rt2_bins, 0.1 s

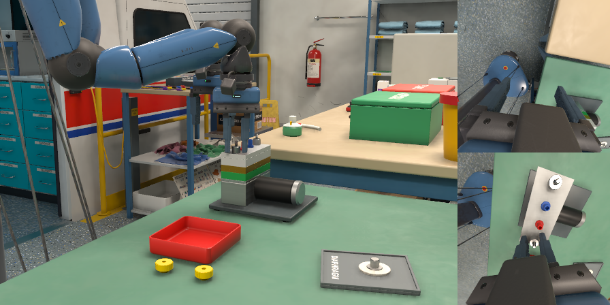R 481 -96 140, 0 0 -100, 100 -9 0, 25. L 444 200 152, 0 0 -100, 85 -53 0, 94. Base. Camera 386 -1166 347, 7 98 -20, 100 -7 0

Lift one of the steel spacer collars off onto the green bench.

0 128 128 128 128 128 128 232 128 128 128 128 128 128 0 128 128 128
